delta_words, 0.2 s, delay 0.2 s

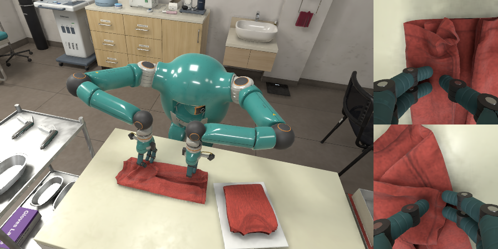R -133 753 630, 0 100 0, 47 0 88, 16, tips 0 -17 146, 12 16 147, -12 16 147. L 58 752 580, -1 100 0, -24 0 -97, 7, tips 0 13 145, 12 -12 147, -12 -12 147. Base. Camera 1545, 3 64 76, 100 -5 0

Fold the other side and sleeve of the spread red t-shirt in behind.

R down 7 open 1t500499500i500500500m500500500 L right 0 open 1t500500500i500500500m500500500 B500500500
